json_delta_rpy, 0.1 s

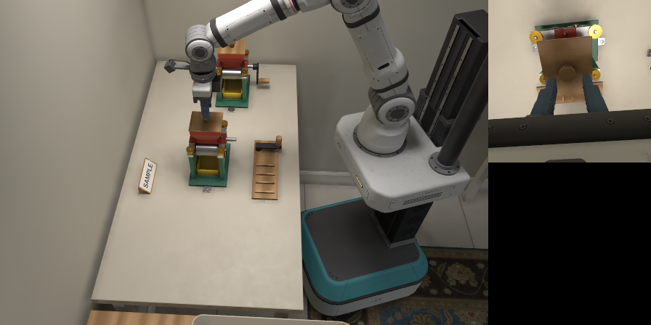R 583 -123 250, -1 0 -100, -32 -95 0, 34. Base. Camera 719 801 1142, -16 -61 -77, -97 26 -1

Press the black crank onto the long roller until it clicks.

{"arm": {"position": {"x": 0.0, "y": 0.0, "z": -0.4}, "rotation": {"roll": 0.1, "pitch": 0.3, "yaw": 0.0}}, "base": {"forward": -17.7, "left": 0.0, "turn_left": 0.0}}
